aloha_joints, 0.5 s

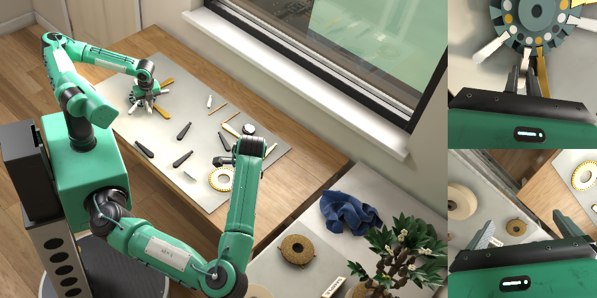R joints 117 57 -88 113 -67 106 -108, 478 -281 1111, 1 0 -100, 22 98 1, 110. L joints 96 95 -109 126 81 -80 -58, 377 478 817, 1 0 -100, 100 0 1, 15. Torso joints 542. Base. Camera 12 -1039 2317, 29 59 -75, 92 -38 6
[1.678, 1.666, -1.901, 2.200, 1.420, -1.388, -1.017, 0.13, 2.042, 1.002, -1.538, 1.973, -1.165, 1.847, -1.884, 1.00, 0.542, 0.000, 0.000, 0.000]

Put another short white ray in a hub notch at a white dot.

[1.653, 1.654, -1.917, 2.189, 1.400, -1.351, -1.012, 0.05, 2.042, 1.002, -1.538, 1.973, -1.165, 1.847, -1.884, 1.00, 0.542, 0.000, 0.000, 0.000]
